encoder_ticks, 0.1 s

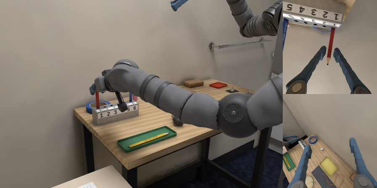R joints -40 72 92 131 -135 110 -15, 386 -538 459, 80 -16 -58, -11 -99 13, 124. L joints 52 -9 -43 56 -139 46 -39, 713 -239 144, 47 -77 -42, 85 52 0, 25. Camera 553 630 428, -1 -94 -33, -100 1 0
1590,2871,3090,3535,514,3303,1880,124,2640,1942,1560,2681,470,2577,1599,25

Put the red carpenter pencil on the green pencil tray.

1590,2871,3090,3535,514,3302,1880,124,2645,1935,1560,2665,477,2569,1592,25
